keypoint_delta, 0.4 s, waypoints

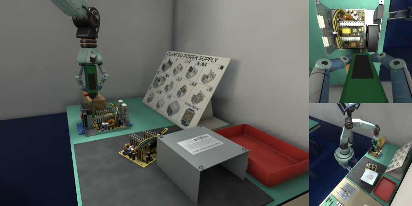R -244 191 774, 1 100 -3, -100 1 9, 40, tips 0 -27 145, 27 16 146, -21 14 145. Base. Camera 330, 0 31 95, 100 -1 0

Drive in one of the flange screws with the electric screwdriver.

R500508500486500501514499499t500529485i463479477m532480477 B500500500
